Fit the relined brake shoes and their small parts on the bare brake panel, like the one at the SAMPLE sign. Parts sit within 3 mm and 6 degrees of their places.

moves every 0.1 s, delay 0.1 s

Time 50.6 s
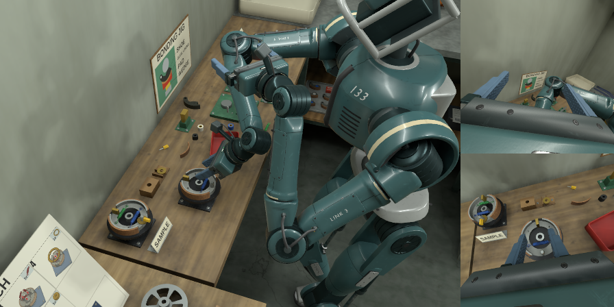C544 R484737476434572521530500595043e508677536 L508647482451507587587498549110e535710399

R500489500
hold
R500500500
hold
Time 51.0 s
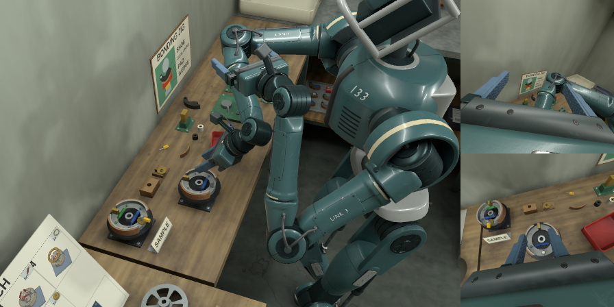C544 R484731476434572521530500595043e508673537 L508647482451507587587498549110e535710399

B500501499
B498505492
B494512480
B490521467
B488528457
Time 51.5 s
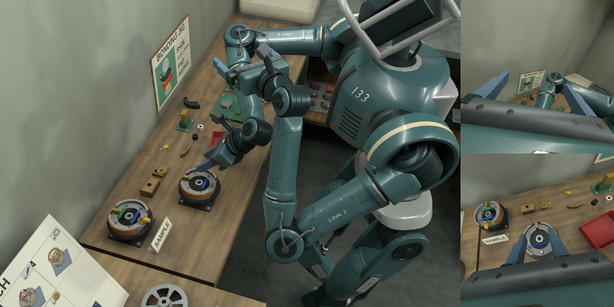C544 R485731478435572523534500594043e511673537 L510648483454507589589498546110e534710399

B487531452
B487530452
B488527457
B491520467
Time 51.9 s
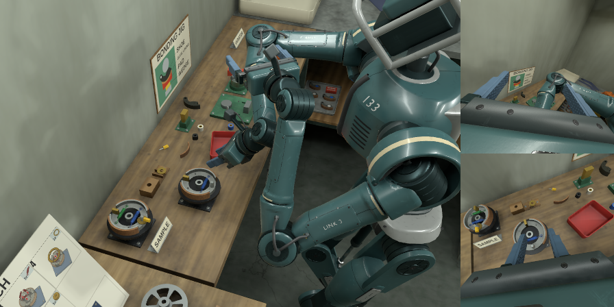C544 R493731481438572532546500589043e526673537 L518647483467507594594498534110e531710397

B495512481
hold
hold
hold
